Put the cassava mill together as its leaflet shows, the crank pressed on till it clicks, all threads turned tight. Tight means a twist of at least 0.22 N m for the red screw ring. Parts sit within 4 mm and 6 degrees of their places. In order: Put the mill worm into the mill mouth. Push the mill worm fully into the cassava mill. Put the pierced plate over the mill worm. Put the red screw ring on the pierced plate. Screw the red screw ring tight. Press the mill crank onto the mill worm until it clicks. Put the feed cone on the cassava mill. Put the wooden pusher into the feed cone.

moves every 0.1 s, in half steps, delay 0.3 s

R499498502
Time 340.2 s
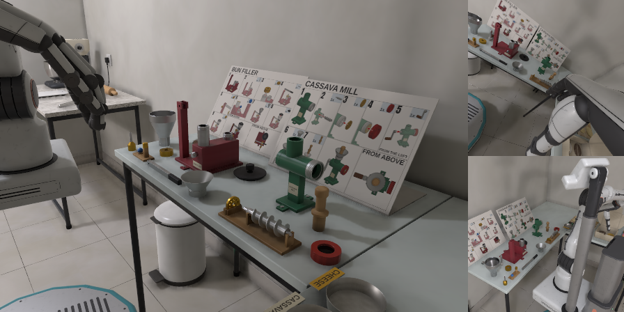C520 R428532377500600500586500550136t521485675i530648677m506649678r482650673l460647646e367454452

hold
R501500503i501500500m501500500r500485502l500497502
R501500503i503500500m502500500r501441491l502469509
Rm503500500r502417458l509424494
Ri502501500r503432425l510415454
Rr502471436l506448436
Ri501500500r501495468l501487452
Rr501500493l500502483
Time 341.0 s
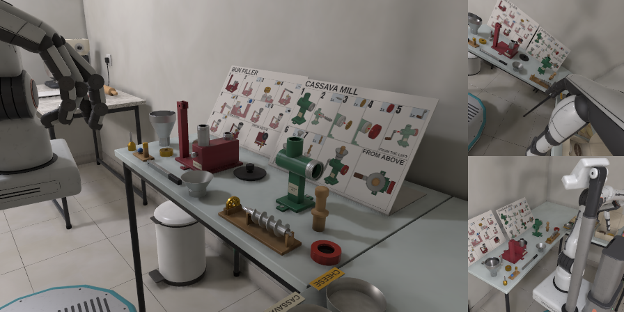C520 R428532377500600500586500550136t521485675i533649677m509649678r484561627l468567636e368454452

Rr501500497l501501496
Rl501500497 B501497500
Rl501500497 B503489500
B506477500
Rl500501498 B510466500
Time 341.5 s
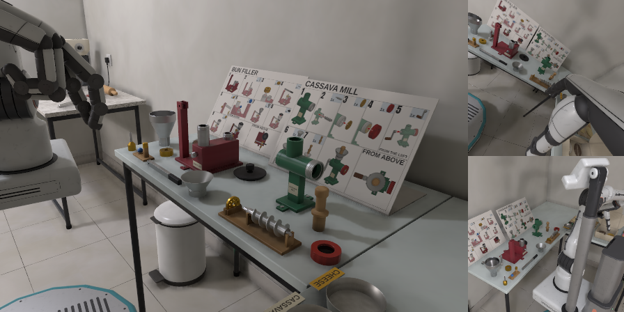C520 R428532377500600500586500550136t521484675i534647678m509649678r486557594l470554588e368454452

B513456500
B515449500
B516442500
B517439500
B518437500
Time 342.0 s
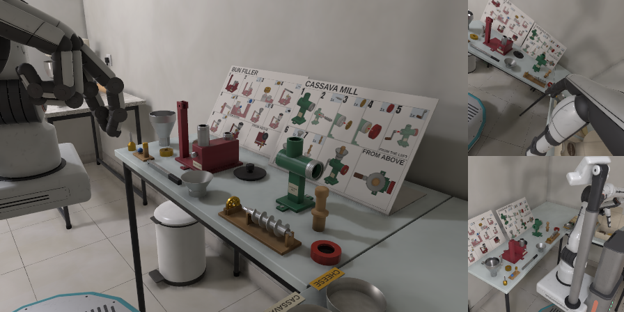C520 R442532363500600500586500550136t521484675i534647678m509649678r486557594l470555585e382454438

B518437500
B517440500
B516445500
B514451500
B512459500
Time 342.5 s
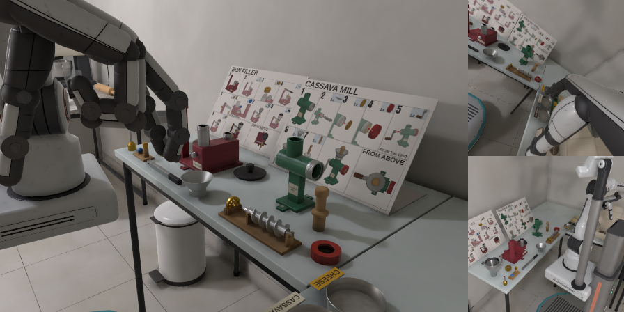C520 R468533338499600500586500550136t521484675i534647678m509649678r486557594l470555585e407454413

B509469500
B506480500
B502492500
hold
hold
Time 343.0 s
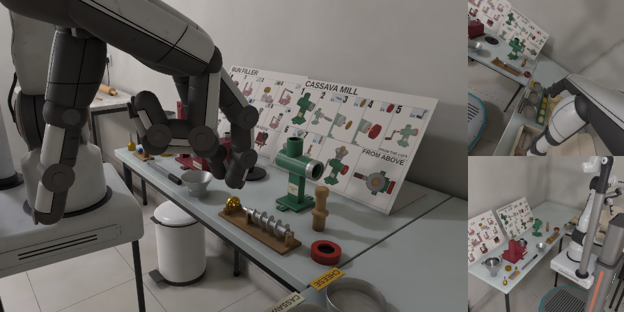C520 R483533324499600501586500550136t521484675i534647678m509649678r486557594l470555585e422454399

hold
hold
hold
hold
R512510523504498502500t500502501i500498501m500498500
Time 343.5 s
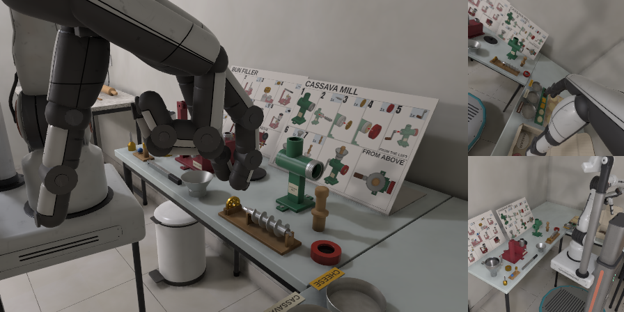C520 R482532324500600500586500550136t521484675i534647678m509649678r486557594l470555585e422454399

R525522542507496503500t500507501i500492500m500492500
R530528551507496503500t500513501i500489500m500488500
R530526551508498501500t500514501i500490499m500488500
R527526552510498502500i500490500m500488500
R528528550510496502500i500488500m500488500
R528528550508496501500t500500498i500487500m500488500
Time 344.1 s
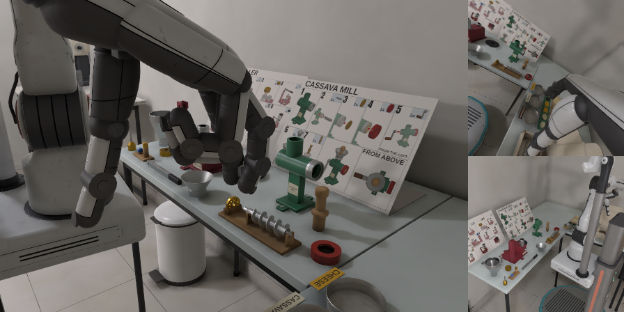C520 R487537332497600505585500552123t521493676i534636678m509639678r486557594l470555585e423454401

R527528552508496501500t500501498i500488500m500488500
R527526552510496502500t500508499i500488500m500488500
R528526550510498502500t500511500i500488500m500488500
R526526549508498501500t500512500i500488500m500488500
R527526552509496500500t500512500i500489500m500488500
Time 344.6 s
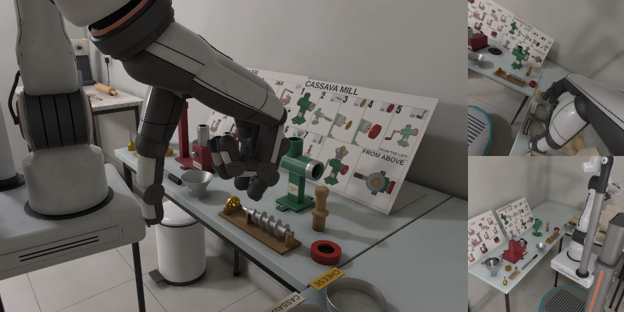C520 R495545346494599513583498555095t522502677i533617678m509619678r486557594l470555585e425454401

R525526551511496500500t500511500i500495500m500495500
R526528549510498502500t500511500i500497500m500495500
R526528549508498501500t500511500
R527526552508496501500t499500500m500499500
R525528553508496501500t500508499i500494499m500494499r499501499l501500498
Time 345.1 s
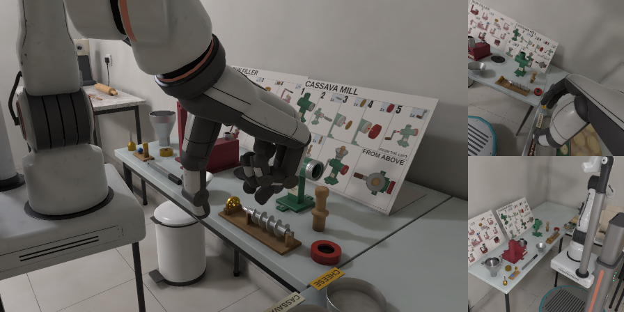C520 R502553360491597522582495557060t522521677i533601678m509603678r486557594l470555585e428454401

R527528552508498501500t500502500i500499500m500499500r499500500l501500500
R525528551510498502500t500505500i500501500
R526526549510498502500t500508499i500498500m500498499r500500499l500500499
R526528549509496500500t500502500i500501500m500501500r500500501l500501500
R525528551509496500500r500500501l500500501
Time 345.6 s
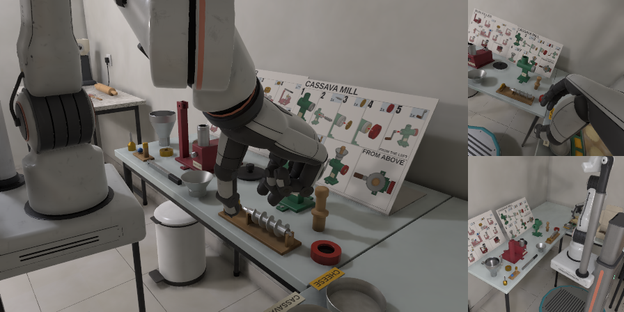C520 R509560374487595528580493559046t522530676i533598678m509598678r486557593l470555584e433455400

R525528553508498501500l500500501
R524530550508498501500
R524530550508498501500
R524530550508498501500
R522530549508498501500
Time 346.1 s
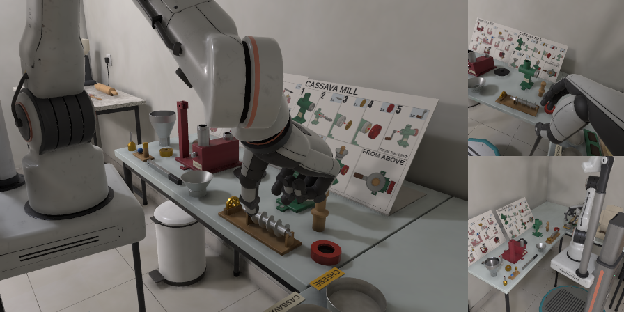C520 R516568388483592536578491561045t521533676i534600678m509600678r486557594l469555585e439458398

R522532549508498501500
R521534547508498501500
R517536545506498501500
R512536541504500500500
R509536535504500500500
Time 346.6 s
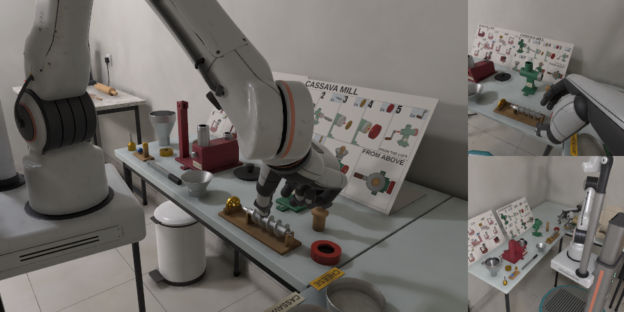C520 R522577402479588542577488563046t521533677i534600678m509600678r486557594l469556585e448461396

R504524521
R501508507
hold
hold
hold
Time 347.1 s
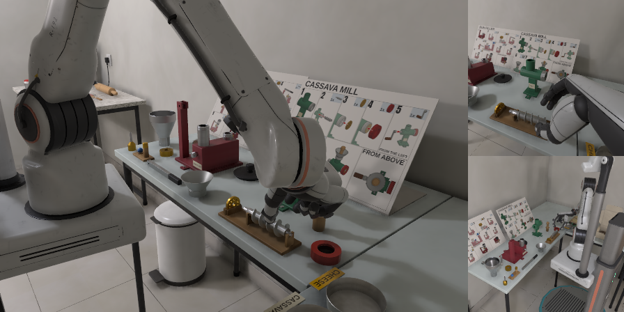C520 R524585410477586545576487563046t521533677i534600678m509600678r486557594l469556585e454464395

hold
R497498501
hold
hold
R499498502
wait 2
R494516508502500501500
R492534514502498501500
R489542515502498501500
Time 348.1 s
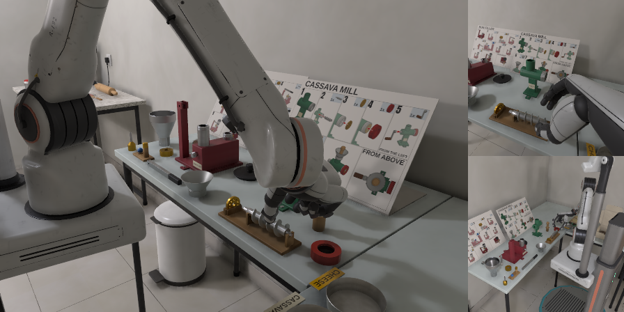C520 R524585411478587545576487563046t521533677i534600678m509600678r486557594l469556585e453464395

R492536512
R492530512
R493526510500500500500
R495516506
R497506501
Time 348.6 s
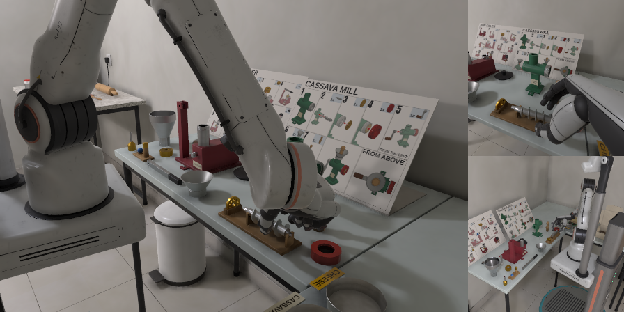C520 R522594414477586546576486564046t521533677i534600678m509600678r486557594l469556585e458467393

hold
hold
hold
hold
R498500499t500503500i500498500m500498500
Rt500505500i500496500m500495500
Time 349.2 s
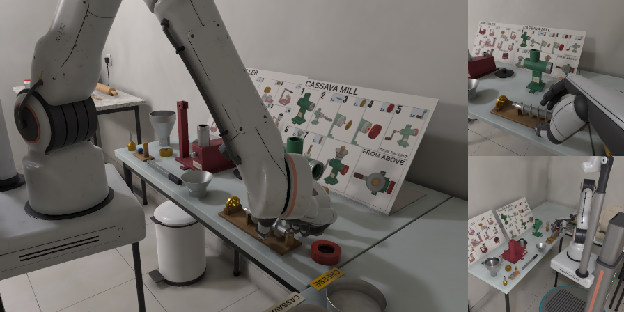C520 R522597415477586546576486564046t521533677i534600678m509600678r486557594l469556585e459468393

Rt500505500i500496500
Rt500504500i500496500m500495500
Rt500504500i500496500m500495500
Rt500504500i500496500m500495500
Rt500504500i500496500m500495500
Rt500504500i500496500m500495500
Rt500504500i500496500m500495500
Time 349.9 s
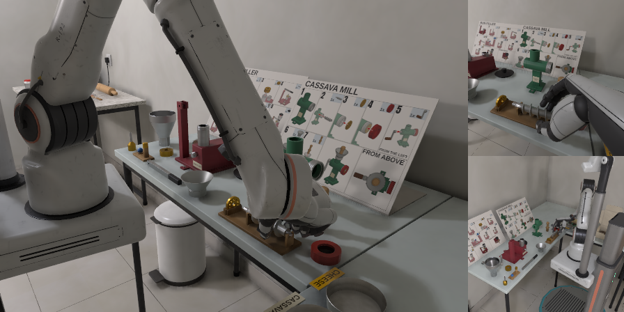C520 R522597414477586546576486564031t522540677i534593678m509592678r486557594l469556585e459468392

Rt500504500i500495500m500495500
Rt499504500i500495500m500495500
Rt499504500i500495500m500495500
Rt500501500i500499500m500499500
Rt501513496i499494498m500494497r500501498l501500498
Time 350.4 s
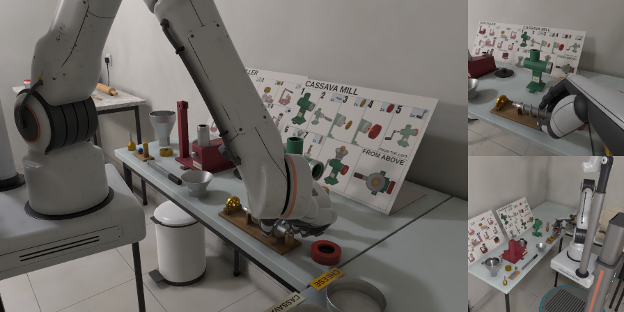C520 R522597414477586546576486564018t522546677i534587678m509585678r486557594l469556585e459468392

Rt503527490i498488495m499488493r500500496l501501496
Rt504536485i497482493m499483491r500500496
Rt503533486r500500496l501501496
Rt503532487i497481493m499482491r500500496l501501496
Rr500501496
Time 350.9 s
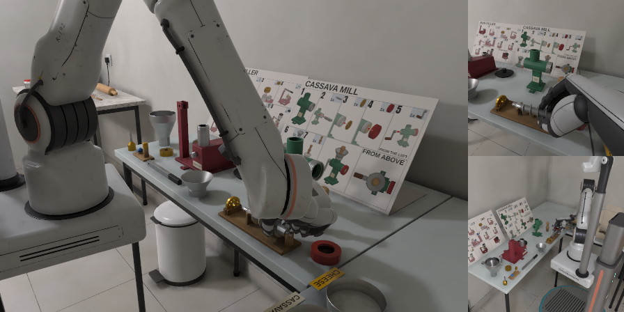C520 R522597415477586546576486564012t522550676i534585678m509583678r486557591l470556582e459468392

Rr500501496l500501497
Rr500501496l500501497
R500494500
R503482499r500501496l500501497
R507466499497500501500
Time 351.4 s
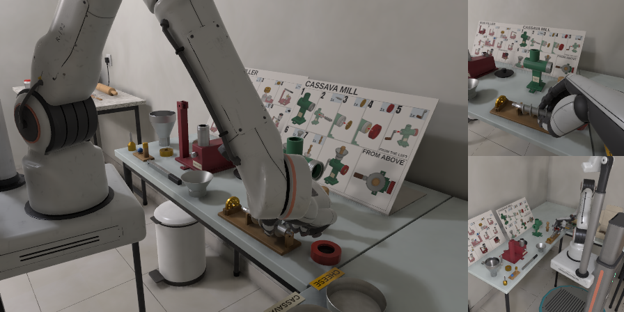C520 R522597414477586546576486563011t522551675i534584678m509582678r486558585l470558577e459468392

R518454499496500505500
R530448496497500507500r499502499l500500499
R548444495494498513500
R563440496491498516500
R577442500489500519500
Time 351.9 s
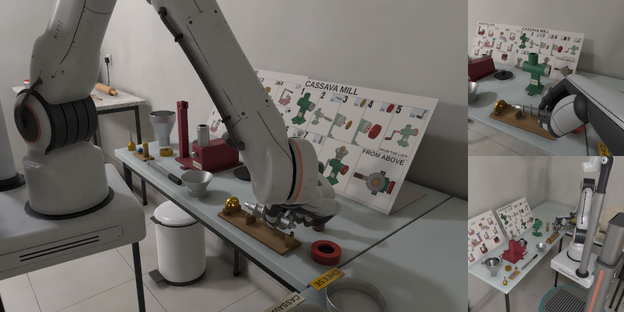C520 R525590414475586544576489564011t521551675i534584678m509583678r486559580l469559573e456465396

R582450502486502520500
R589460507484502521500
R593470513484502521500
R593488522481502522500
R585504530479502521500
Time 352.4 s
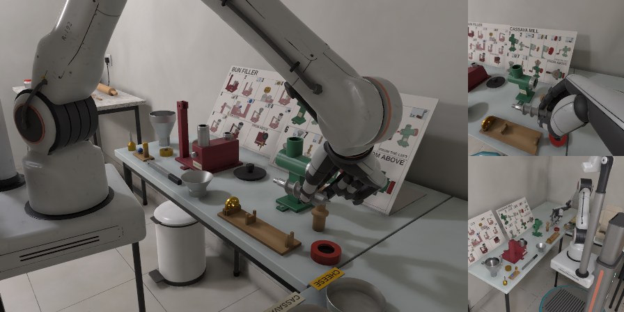C520 R543576413460585535576509564011t521551675i534584678m509583678r486560580l469559573e465470399

R567520541478502519500
R545530547481502513500t504532487r500501499
R522522534488502508500
R505506513
hold
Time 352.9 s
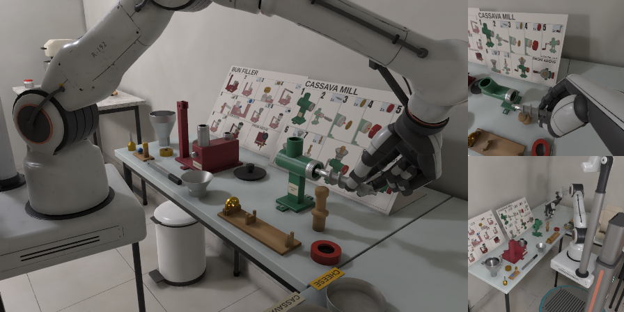C520 R565576420443580520572537558011t521551675i534584678m509583678r486560580l469559573e483485405

hold
R498498499
hold
hold
hold
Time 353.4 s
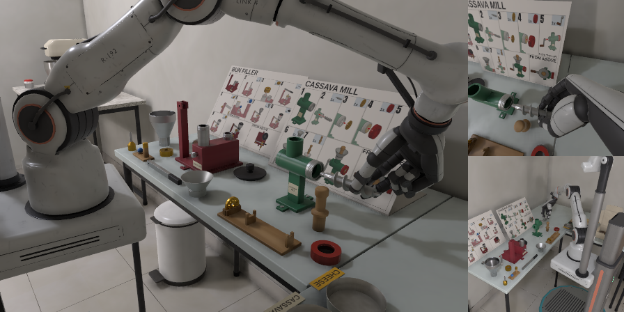C520 R566578423442579518572540557011t522551675i534584678m509583678r486561579l469559572e484486406

R487498514498504504500
R479500528497506507500
R474498534497506507500
R474496532498504505500
R472496533
R471498535499500502500
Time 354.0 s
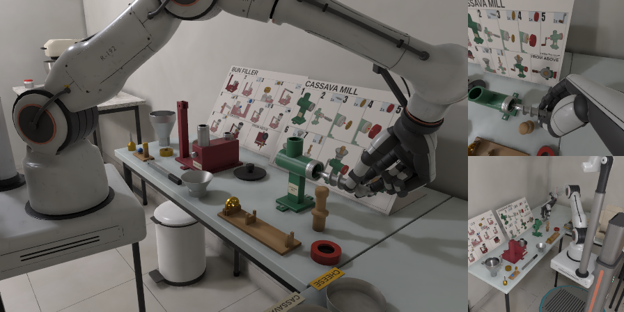C520 R563579427439577519572544553011t522551675i534584678m509583678r486561579l469559572e483484408

R471498535
R471496535
R472496533
R475498531
R483498519t505531488
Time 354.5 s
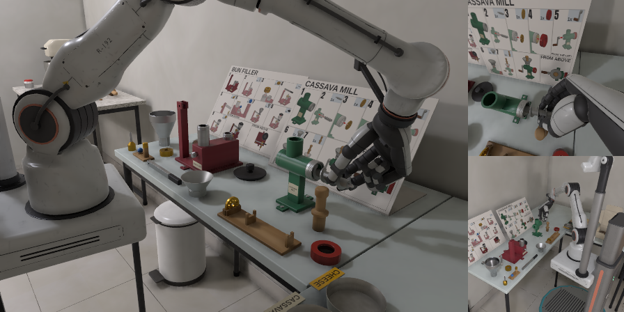C520 R556579436438577518572546552011t521551675i534584678m509583678r486561579l469559572e478477412

R492498507
hold
R497498501
hold
hold
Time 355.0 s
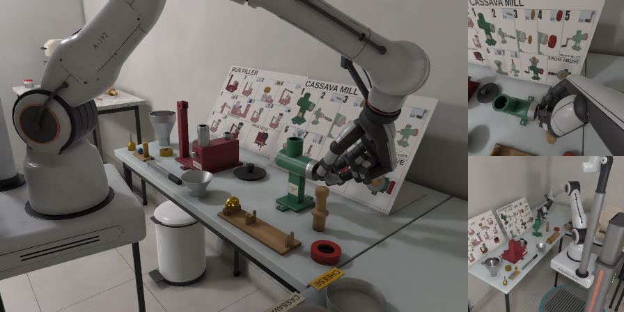C520 R552579440438577518572546552011t521551676i534584678m509582678r486561579l469559572e475475414

Rt503516495i498491497m500491496
Rt501500500i500499500m500499500
Rt500499500i500501500m500501500
Rt500499500i500502500m500502500
Rt500499499i500503500m500502499
Rt500499499i500504500m500503499
Rt500492500i500511501m500510500r500500504l501498503
Rt501484501i500519501m500514501r500499506l501496505
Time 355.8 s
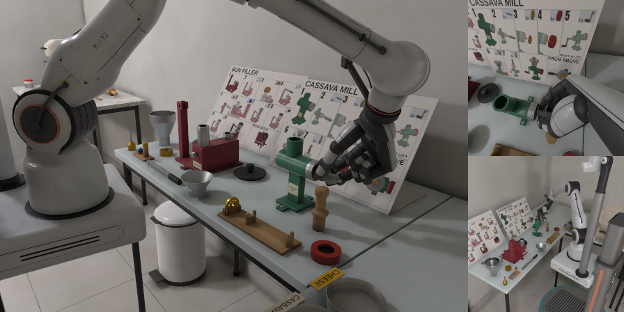C520 R552579440438577518572546552016t521547676i534584677m509585678r486561579l469559572e475475414

Rt501485501i501521501r500495507l501498507
R497500501t500493501i500509500m500506500r500498507l501499505
Ri500498500r500501505
Rt500502500i500495500r500501505l501500502
R503498493l500500502
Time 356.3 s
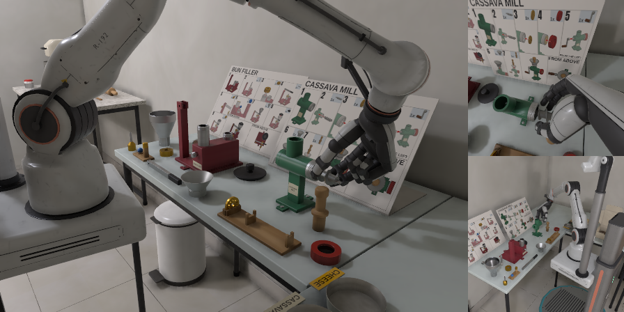C520 R552579441438576518572546552049t522532676i534605678m509599678r486557587l469556579e475475414

R514498480l500500503
R521498468r500499502
R523498464l501500502
R522498466
R524498467
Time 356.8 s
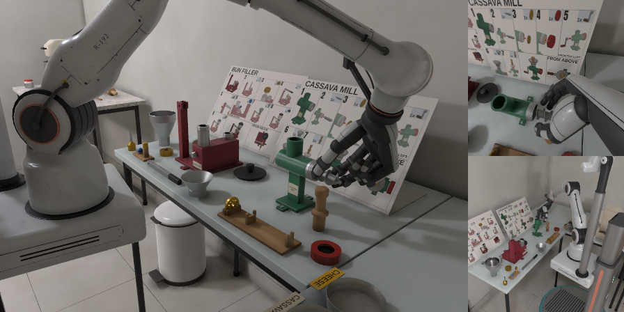C520 R555579438438576518572546552046t522533677i534601678m509600678r486558593l469556583e477477412

R518496464
R505494459
R494492460
R483492466
R479492478
